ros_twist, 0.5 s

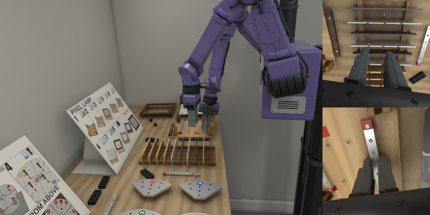R 375 -59 29, 19 3 -98, -97 -17 -19, 13. L 380 180 147, 0 0 -100, 0 100 0, 28. Base. Camera 169 1060 531, 34 -88 -33, -94 -33 -8

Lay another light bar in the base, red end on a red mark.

right_twist: {linear: {x: -0.008, y: -0.002, z: 0.042}, angular: {x: 0.00, y: 0.00, z: 0.00}}
right_gripper: {position: 0.023}
left_twist: {linear: {x: 0.007, y: 0.041, z: -0.012}, angular: {x: 0.00, y: 0.00, z: 0.04}}
left_gripper: {position: 0.028}
cmd_vel: {linear: {x: 0.000, y: 0.000}, angular: {z: 0.000}}
